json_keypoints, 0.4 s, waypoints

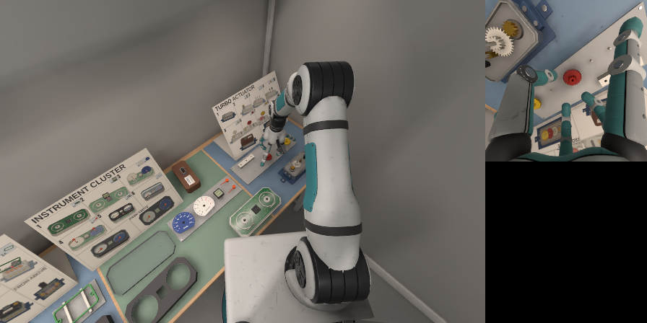R 630 -23 946, 0 -1 -100, 80 60 -1, 58, tips 0 -37 147, 106 -35 135, 22 30 147, -22 30 147, -113 -37 129. Camera 14 180 1763, 56 -5 -83, -9 -100 0
{"arm": {"points": [630.3, -21.8, 1066.0, 598.9, -46.0, 946.3, 661.1, 0.5, 945.7], "thumb": [0.0, -36.6, 146.9], "index": [106.5, -34.8, 134.9], "middle": [21.8, 29.6, 146.6], "ring": [-21.6, 30.1, 146.8], "little": [-113.0, -36.8, 128.8]}}

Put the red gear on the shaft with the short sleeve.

{"arm": {"points": [641.2, -8.0, 1002.0, 611.0, -31.7, 881.9, 671.8, 16.4, 882.1], "thumb": [0.0, -36.7, 146.9], "index": [110.0, -35.7, 131.5], "middle": [21.8, 29.7, 146.6], "ring": [-21.6, 30.2, 146.8], "little": [-113.5, -36.9, 128.6]}}
